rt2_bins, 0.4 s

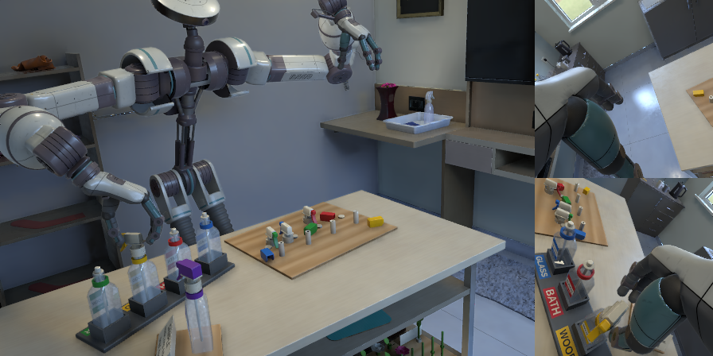R 637 -608 205, 0 0 -100, 65 76 0, 51, tips 21 22 153, 33 94 155, 9 94 155. L 544 364 468, 0 0 -100, -100 0 0, 119, tips 21 14 152, 30 -130 154, 6 -130 154. Base. Camera 1637 -1058 656, -72 63 -31, 68 73 -9

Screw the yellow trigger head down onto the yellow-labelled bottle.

0 127 168 128 128 128 128 144 128 128 128 128 128 128 128 128 128 128 128 128 128 128 128 0 128 128 128 128 128 128 128 128 128 128 128 128
